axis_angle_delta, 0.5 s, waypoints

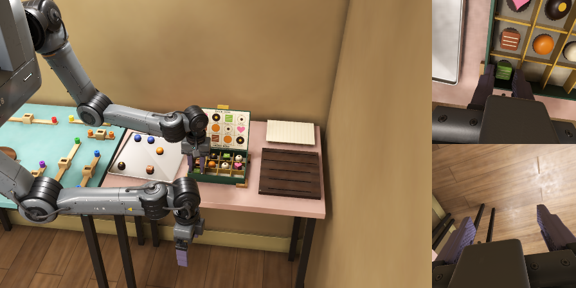R 575 -97 81, 0 0 -100, 0 -100 0, 94. L 497 281 44, 0 0 -100, 100 10 0, 29. Base. Camera 844 -916 1131, -18 76 -62, 97 23 0

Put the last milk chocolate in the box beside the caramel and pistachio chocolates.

right position: 0.0 0.1 0.0
left position: -6.0 -0.8 2.5; rotation: 0.05 -0.09 -0.99 2.9; gripper: 3.4
base: 0.0 0.0 0.0
